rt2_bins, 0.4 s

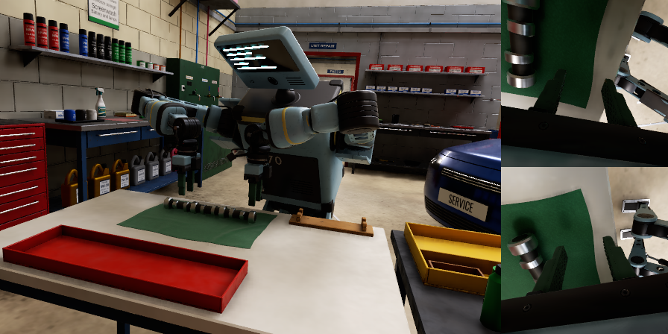R 371 -246 47, 0 1 -100, -99 -13 0, 48. L 338 -5 48, -1 -1 -100, -99 -13 1, 48. Base. Camera 1301 417 354, -89 -41 -19, -43 90 6

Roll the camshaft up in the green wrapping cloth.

0 124 128 100 127 128 128 144 125 127 100 129 128 128 144 128 128 128
